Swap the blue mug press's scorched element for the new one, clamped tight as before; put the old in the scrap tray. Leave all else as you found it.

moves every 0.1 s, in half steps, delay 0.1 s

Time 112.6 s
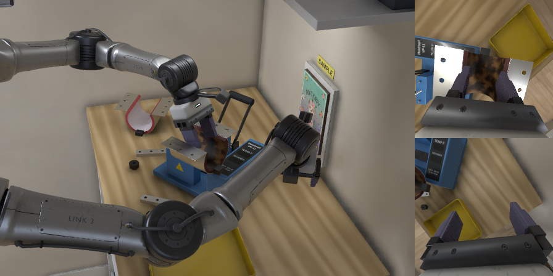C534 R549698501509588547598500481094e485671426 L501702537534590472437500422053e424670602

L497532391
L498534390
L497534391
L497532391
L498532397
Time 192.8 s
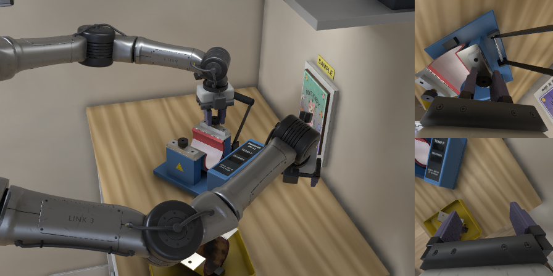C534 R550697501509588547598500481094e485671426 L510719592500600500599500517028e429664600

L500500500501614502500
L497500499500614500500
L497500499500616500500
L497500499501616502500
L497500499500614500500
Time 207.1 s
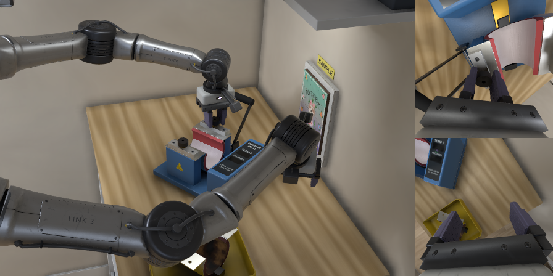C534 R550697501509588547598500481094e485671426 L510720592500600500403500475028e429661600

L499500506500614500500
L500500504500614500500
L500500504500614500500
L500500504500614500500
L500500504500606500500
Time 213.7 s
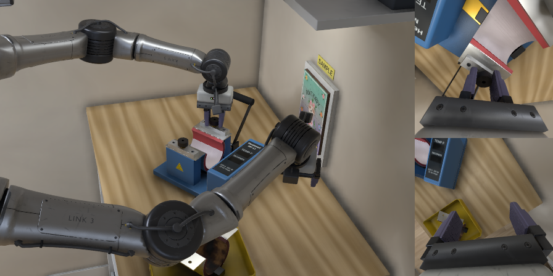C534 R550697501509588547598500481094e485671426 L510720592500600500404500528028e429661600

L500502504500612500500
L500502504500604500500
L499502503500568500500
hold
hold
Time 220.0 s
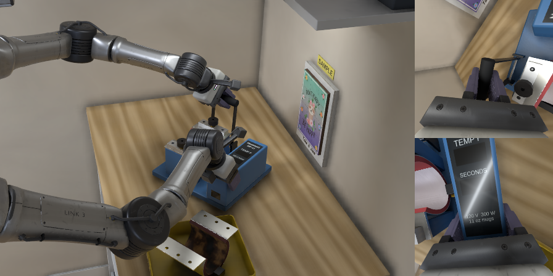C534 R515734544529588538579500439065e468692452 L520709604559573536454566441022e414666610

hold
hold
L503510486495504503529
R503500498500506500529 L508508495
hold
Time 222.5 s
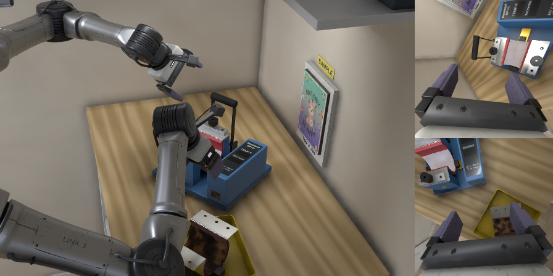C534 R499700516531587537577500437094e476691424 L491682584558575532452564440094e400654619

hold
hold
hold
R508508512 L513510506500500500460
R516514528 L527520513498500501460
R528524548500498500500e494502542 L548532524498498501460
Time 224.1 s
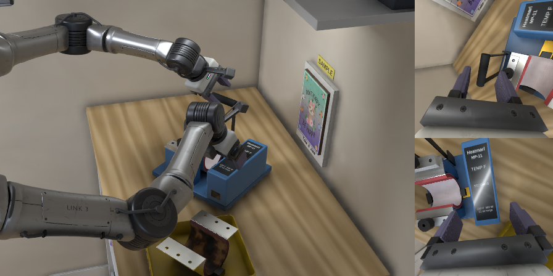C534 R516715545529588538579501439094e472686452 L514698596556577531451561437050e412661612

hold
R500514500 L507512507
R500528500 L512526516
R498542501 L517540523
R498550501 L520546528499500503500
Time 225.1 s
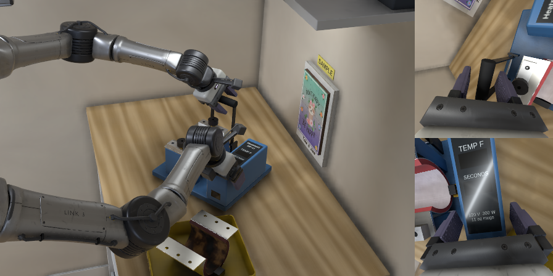C534 R515732545530587539580500439094e468691452 L519710603555578531451560437050e415666609

R500506500500500500460 L500500500500500500460
L500500500500500500460
R500500500500500500460 L500500500500500500462
R500500500500500500460
R500500500500500500460
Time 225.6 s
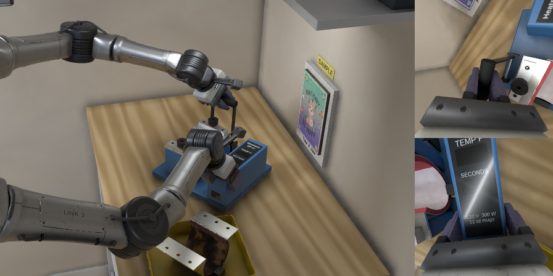C534 R515734545530587538580500439074e468692453 L519710603555578531451560437022e415666609

R500498500500500500460
R500498500500500500490
R500498500500498500490 L497500495
R500498500500498500490 L495500492
L489500486
L485500481500500500500
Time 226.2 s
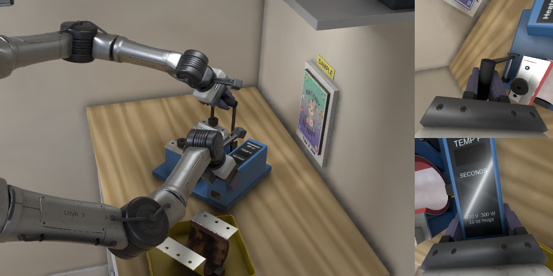C534 R516734545530587538579500439065e467692453 L519710603555578531451560437022e415666609

L485500476
L487500475
hold
hold
L494502480
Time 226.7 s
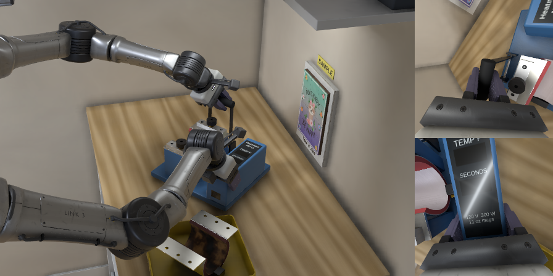C534 R515734545529587539580500440065e468692452 L517710602555577532453560436022e414666610

hold
L494502480498504501529
L496502486495502503500
R500498500500504500529 L496502490490500506500
L498500497493500507500
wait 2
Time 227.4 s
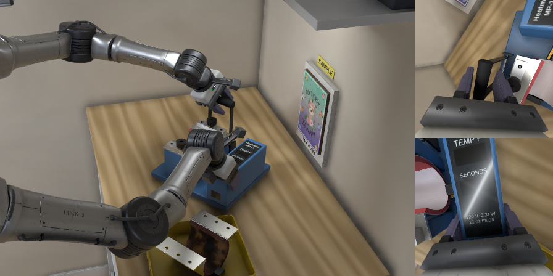C534 R515734545529587539580500441065e468692453 L517710601552580529451556433040e414665610

hold
hold
hold
hold
R500498500 L497496499
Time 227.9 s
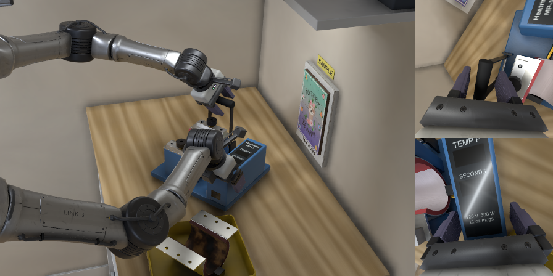C534 R516734544530587538579500439094e468692453 L517710601552581528450555433050e414665610

R500482500 L493484493
R499460498 L486466483
R497436492 L474444471
R491418482e520488475 L461430461500500500540e480466520
R477422460 L443432458500500500540
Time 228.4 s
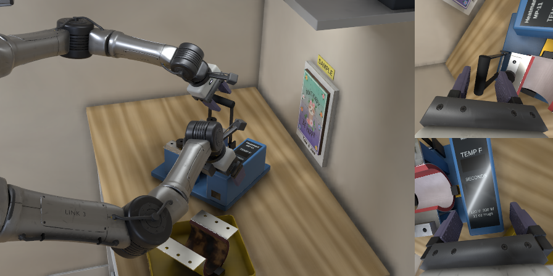C534 R515726544530587538579500439094e470690451 L513703597552581529450555433050e412663612

R465436437 L428440461500500500540
R456448424 L420446461500500500540
R455450422 L422450464498500501540
R457452425 L441462474498500501537
R459456429 L459474484
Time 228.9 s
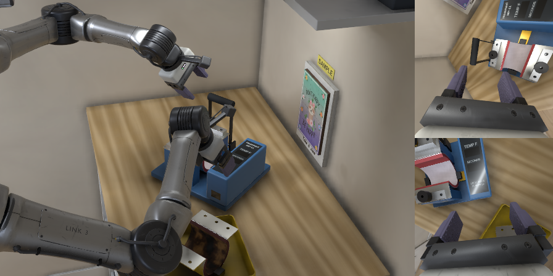C534 R507709529530587539579500439094e475691433 L496687587552580529450556433062e402655618

R468466442 L479486490
R477476460
R488488481
hold
hold
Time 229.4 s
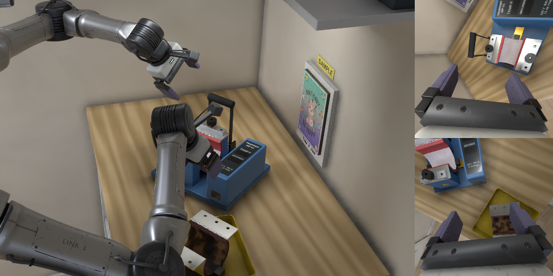C534 R498699514530587539579500439094e476691422 L489682584552581528450555433094e399654619

hold
hold
hold
hold
hold
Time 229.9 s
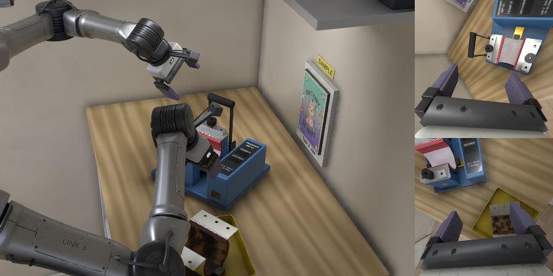C534 R498699514530587538579500439094e476691422 L489682584552581528450555433094e400654619

hold
hold
hold
hold
hold
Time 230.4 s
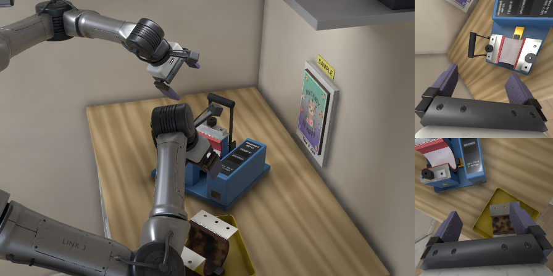C534 R498699514530587538579500439094e476691422 L489682584552581528450555433094e400654619

done
